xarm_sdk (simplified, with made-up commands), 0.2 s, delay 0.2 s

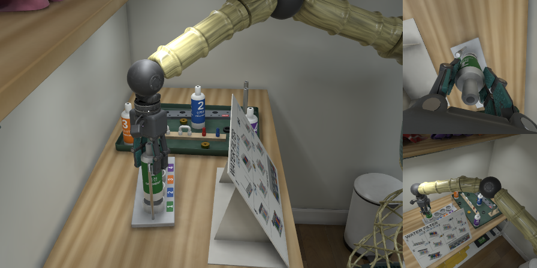R 925 110 968, 0 0 -100, 82 -58 0, 50. Base. Camera 815 1046 1557, -2 -88 -48, -100 2 0
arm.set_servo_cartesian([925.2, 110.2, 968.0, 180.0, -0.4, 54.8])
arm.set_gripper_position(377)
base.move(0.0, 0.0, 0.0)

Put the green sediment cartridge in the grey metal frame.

arm.set_servo_cartesian([926.9, 108.8, 955.8, 180.0, -0.3, 54.8])
arm.set_gripper_position(302)
base.move(-0.2, 0.0, 0.0)
